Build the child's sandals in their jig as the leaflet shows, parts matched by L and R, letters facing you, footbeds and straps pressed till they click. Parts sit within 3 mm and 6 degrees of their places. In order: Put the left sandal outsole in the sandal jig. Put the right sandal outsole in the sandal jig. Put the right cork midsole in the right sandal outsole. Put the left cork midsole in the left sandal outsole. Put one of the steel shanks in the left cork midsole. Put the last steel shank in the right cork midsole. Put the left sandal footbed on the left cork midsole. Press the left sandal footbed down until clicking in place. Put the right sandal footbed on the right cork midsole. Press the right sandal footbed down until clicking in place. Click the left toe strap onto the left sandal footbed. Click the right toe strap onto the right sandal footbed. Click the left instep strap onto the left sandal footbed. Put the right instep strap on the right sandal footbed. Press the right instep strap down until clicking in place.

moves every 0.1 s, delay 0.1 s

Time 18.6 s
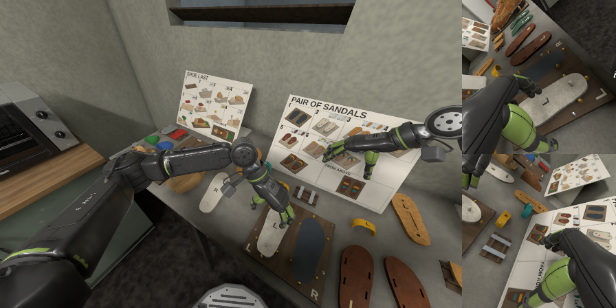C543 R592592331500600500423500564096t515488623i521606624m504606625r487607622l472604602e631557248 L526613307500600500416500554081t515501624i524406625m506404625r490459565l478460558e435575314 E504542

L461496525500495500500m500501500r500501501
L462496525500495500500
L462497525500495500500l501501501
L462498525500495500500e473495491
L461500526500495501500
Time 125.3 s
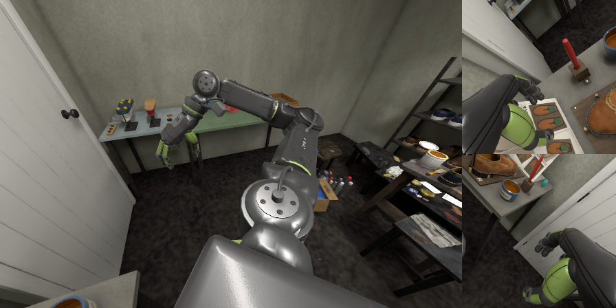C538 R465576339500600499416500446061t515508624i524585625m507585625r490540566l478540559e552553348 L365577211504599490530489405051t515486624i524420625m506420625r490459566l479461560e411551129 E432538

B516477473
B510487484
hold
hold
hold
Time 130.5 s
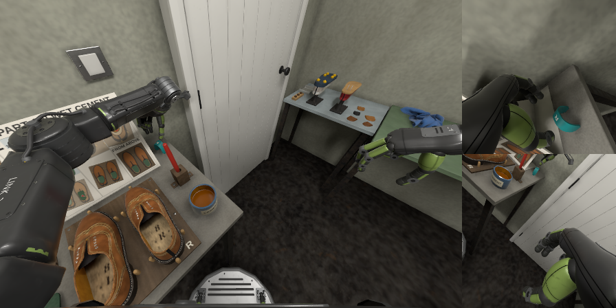C546 R590574304500600500419500558061t515508624i524585625m507585625r490540566l478540559e633550226 L421600375483595474584501446056t515489624i524418625m506418626r490459566l479461560e412552307 E500546

hold
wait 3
L498499498
hold
hold
hold
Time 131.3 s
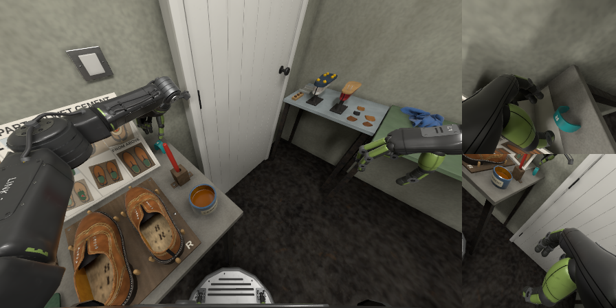C546 R590574304500600500419500558061t515508624i524585625m507585625r490540566l478540559e633550226 L421600375483595474584501446056t515489624i524418625m506418626r490459566l479461560e412552307 E500546

L499508496500496500500
L498517493500493500500
L498520495500495499500
L498519498500498499500
L499517499
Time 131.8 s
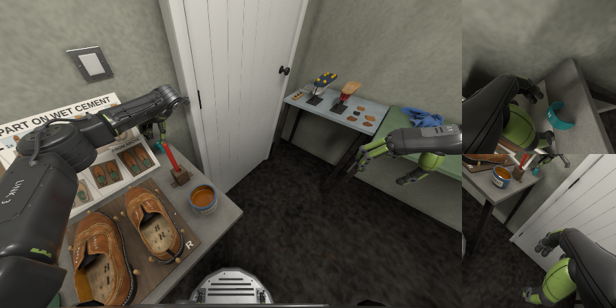C546 R590574304500600500419500558061t515508624i524585625m507585625r490540566l478540559e633550226 L421607373485595473588500452056t515489624i524418625m506418626r490459566l479461560e412556307 E500546

L500515499t500493500i500506500m500506500
L500512499t500487500i500512500m500512500
L499509499i500512500m500512500
L499505499t501497500i499501500m500502499
Lt501493499i499501500m500500499r500500498l500500498
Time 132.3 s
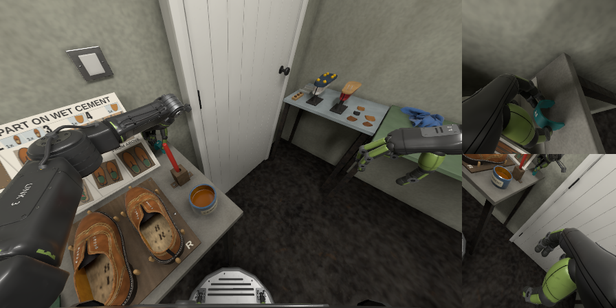C546 R590574304500600500419500558061t515508624i524585625m507585625r490540566l478540559e633550226 L421614373485595473588500452039t514481624i524426626m506428626r490459566l479461560e413560307 E500546

Lt502489498i499503499m500502498r500500497
Li500505499l500500497
L498500499t502489498i500508499m500506499r500500497
L498495499r500500497l501499498
L499488498500501500500m500505499l501499498
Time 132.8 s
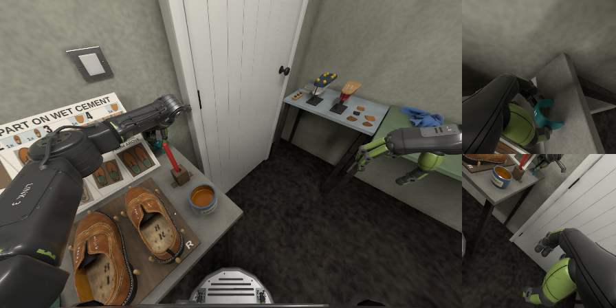C546 R590574304500600500419500558061t515508624i524585625m507585625r490540566l478540559e633550226 L421614373485595473588500452038t514479624i524425625m506427625r490459562l479460556e413560307 E500546

L502476496500510500500i499507499r500500497l500499498e489485497
L505468493500520500500
L506468491500525500500r500499497l500500498
L506472491500526500500
L507477491499527500500r499499498l500499498
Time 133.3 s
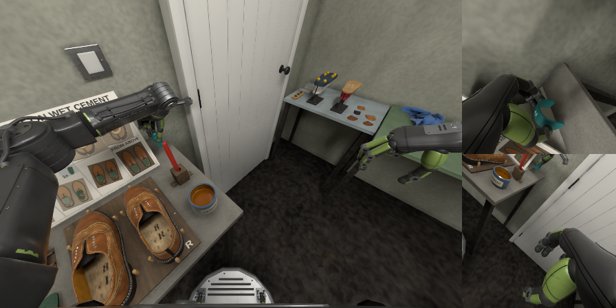C546 R590572304500600500419500558061t515508624i524585625m507585625r490540566l478540559e633550226 L423599371477595479569501428038t515479624i524426626m507427625r491459558l479459553e405552303 E500546

L508478491500527500500
L508479490500527500500e479488483
L508479489500527500500r500499499l500500499
L509480488499527500500
L509479488500527499500
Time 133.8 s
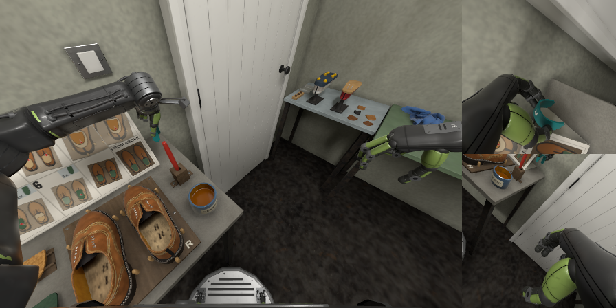C546 R590572304500600500419500558061t515508624i524585625m507585625r490540566l478540559e633550227 L427587367469595493524501403038t515479624i524426626m507427625r490458556l478458552e393546294 E500546

L510479487500527499500
L511478486500525500500
L511478486500520500500
L511481486499514500500
L508487489499507500500
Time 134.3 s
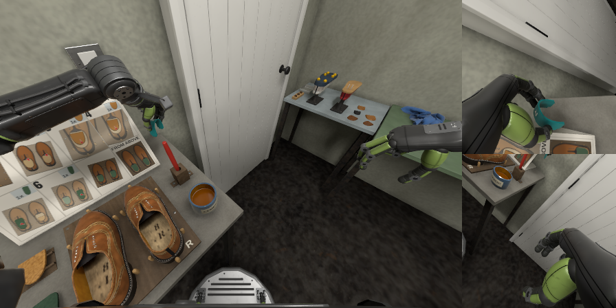C546 R590572304500600500419500558061t515508624i524585625m507585625r490540566l478540559e634550227 L434576361470595507479501402038t515479624i524426626m507427625r490458556l478458551e385544286 E500546

L504492494
L501496497
L500499498500500499500
hold
L499499499
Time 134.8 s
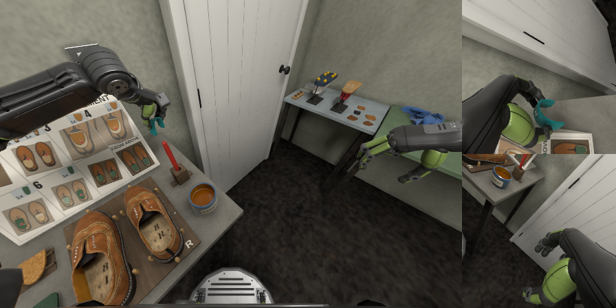C546 R590572304500600500419500558061t515508624i524585625m507585625r490540566l478540559e633550227 L436573358470595508475500403038t515479624i524426626m507427625r490458556l478458551e385542285 E500546

hold
B497503503
B492509509
B487515517
B482520523
Lt501489498m499503499r500499500 B476526529
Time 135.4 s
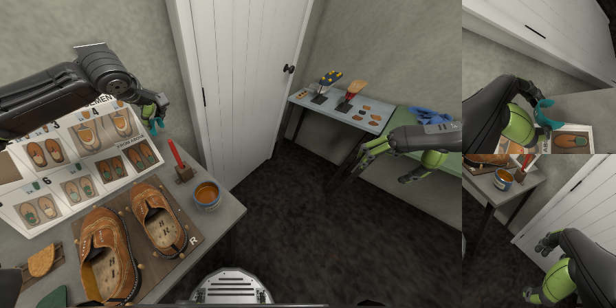C546 R589573303499600499419500558061t515508624i524585625m507585625r490540566l478540559e632550226 L435573358470595508475500403038t515479624i524426626m507427625r490458556l478458551e383542284 E500546

B471531535
B467535540
B463539545
B460543549
B457546552
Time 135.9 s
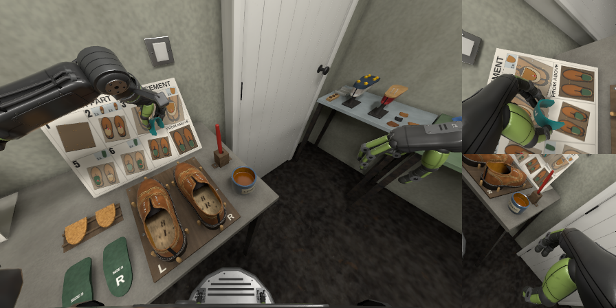C546 R589572303500600500419500558061t515508624i524585625m507585625r490540566l478540559e633550226 L435573358470595508475500403038t515479624i524425626m506427625r490457556l478458551e384542284 E500546

B455547554
B452549557
B452549558
B452550558
B452550557
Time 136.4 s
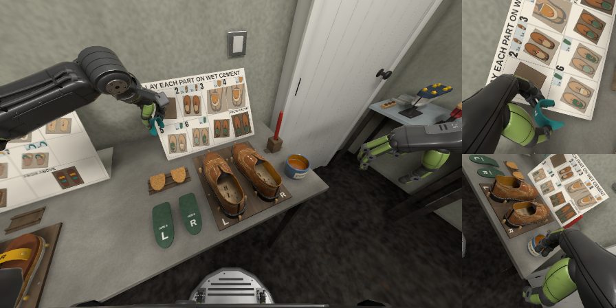C546 R590572304500600500419500558061t515508624i524585625m507585625r490540566l478540559e634550226 L436573358471595508475500403038t515479624i524425626m506427625r490457556l478458551e385542285 E500546

B453548556
B455546554
B458544551
B461541547
L502499500500500501500t500489498m500503500 B464538543
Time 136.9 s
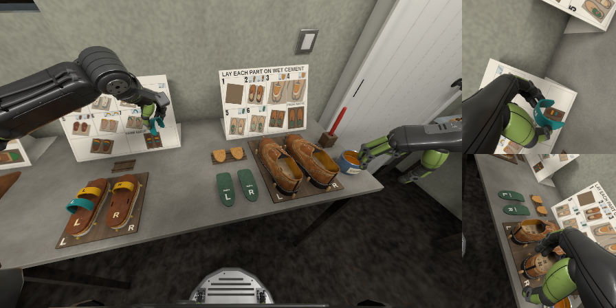C546 R590572304500600500419500558061t515508624i524585625m507585625r490540566l478540559e634550227 L436573359471595508475500403038t515479624i524425626m506427625r490457556l478458551e385542285 E500546

B468534538
B474529533
B479523527
B483518521
B488513514
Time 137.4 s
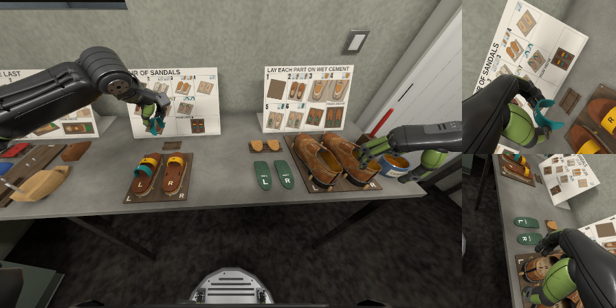C546 R590572304500600500419500558061t515508624i524585625m507585625r490540566l478540559e635550228 L436573359470595508475500403038t514479624i524425626m506427626r490457556l478458551e386542286 E500546

B494507507
hold
hold
hold
hold
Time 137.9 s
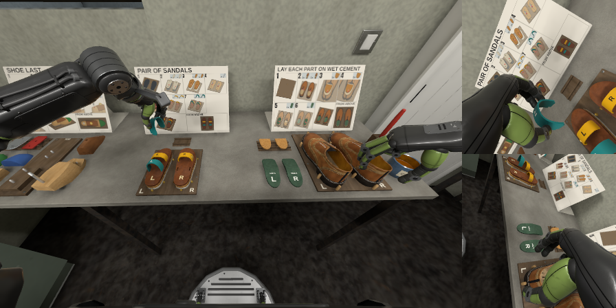C546 R590572304500600500419500558061t515508624i524585625m507585625r490540566l478540559e634550227 L436573359470595508475500403038t514479624i524425626m506427626r490457556l478458551e385542286 E500546

hold
hold
L505504491500506500500
L512509485500513500500
L513512482500520500500
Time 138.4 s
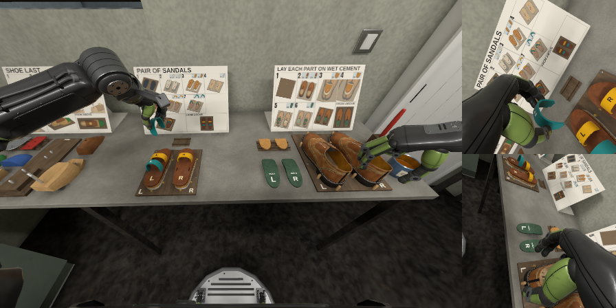C546 R590572304500600500419500558061t515508624i524585625m507585625r490540566l478540559e634550227 L437574357470595509472500404038t514479624i524425626m506427626r490457556l478458551e384543285 E500546

L514513481500526500500
L512514482500528500500t502490498
L511514484500528499500
L510514485500529499500
L510514486500529500500
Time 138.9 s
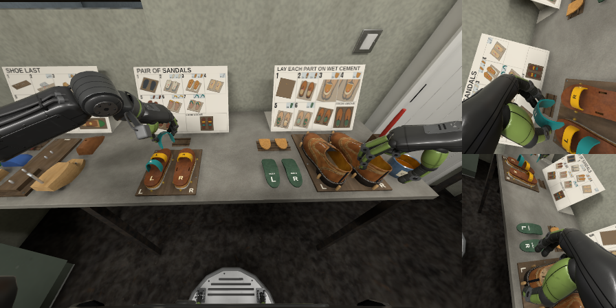C546 R590572304500600500419500558061t515508624i524585625m507585625r490540566l478540559e634550227 L445581349477595522432500427038t514479624i524425626m506427626r490457556l478458551e378548278 E500546

L509514486500528500500
L509515487499528500500
L509517487500528500500e498506499
L509520487500528500500e500507500
L507521489500523500500e501507502
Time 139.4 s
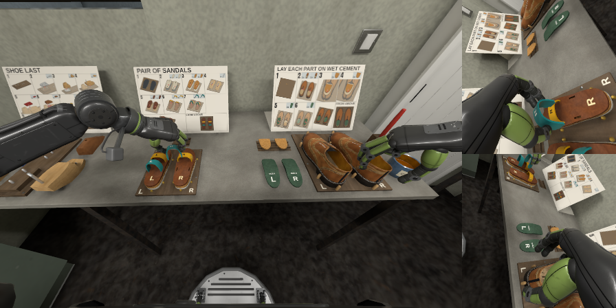C546 R590572304500600500419500558061t515508624i524585625m507585625r490540566l478540559e634550227 L451590342492595530404500474038t514479624i524425626m506427626r490457556l478458551e376553274 E500546

L506520492500516500500e501507502
L503515495500508500500e500507500
L501509496
L500504498
hold
